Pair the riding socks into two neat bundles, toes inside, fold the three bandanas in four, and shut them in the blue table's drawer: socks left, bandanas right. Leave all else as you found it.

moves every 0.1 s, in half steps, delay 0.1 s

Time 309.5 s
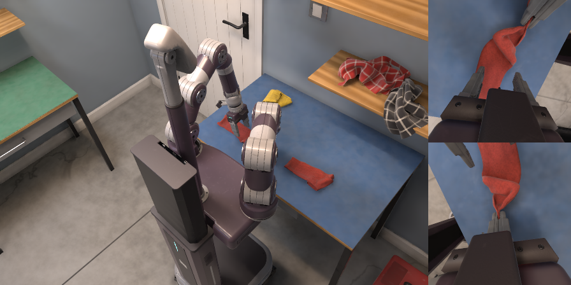C550 R519823506481594529582499557004e522712449 L503819532516598487436500423065e480698520

L499522491
L499522491
L498520492
L499514494
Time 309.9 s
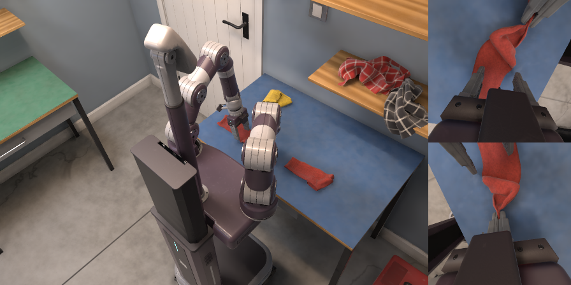C550 R519823506481594529582499557004e522712449 L502824530516598486436500423065e481702521

L499508494
L500504496
L501500497
hold
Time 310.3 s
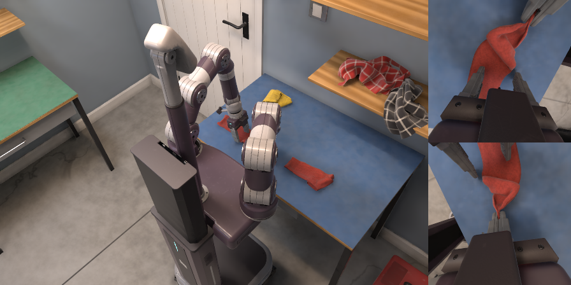C550 R519823506481594529582499557004e522712449 L502826530516598486436500423065e482704521

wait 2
L499500498
L501502497
L501504497
L501504497
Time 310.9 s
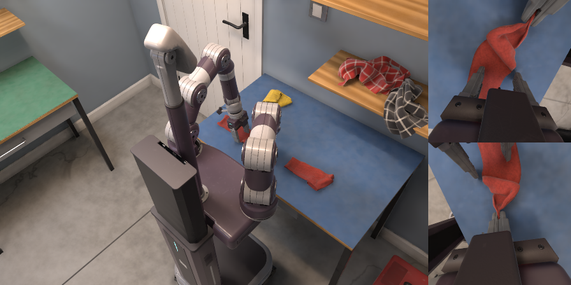C550 R519823506481594529582499557004e522712449 L503827530516598486436500423065e482704521

L501502497
L501502497
L499502498
L499502498
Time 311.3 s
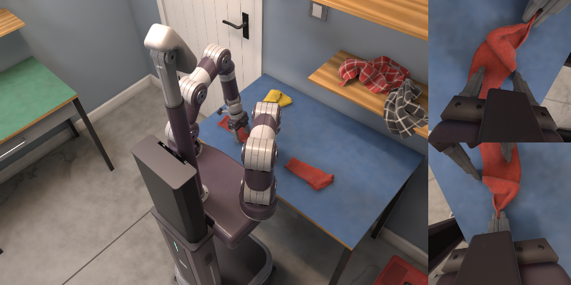C550 R519823506481594529582499557004e522712449 L503828529516598486436500423065e482705521

L501502497
L501504497
hold
L501504497
